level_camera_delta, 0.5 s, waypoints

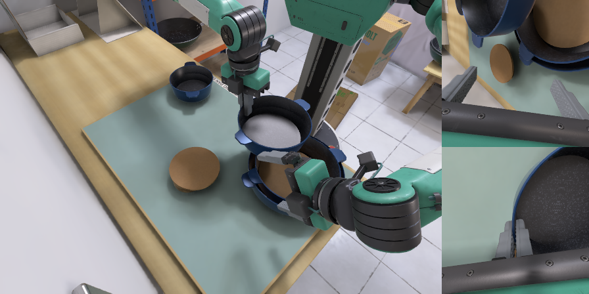R 65 455 475, 10 99 -8, 74 -13 -66, 4. L 108 437 246, -48 65 59, 39 76 -52, 110. Camera 601, 0 79 61, 100 0 0

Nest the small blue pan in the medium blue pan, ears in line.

R579497435500534499496 L492497497504500503500
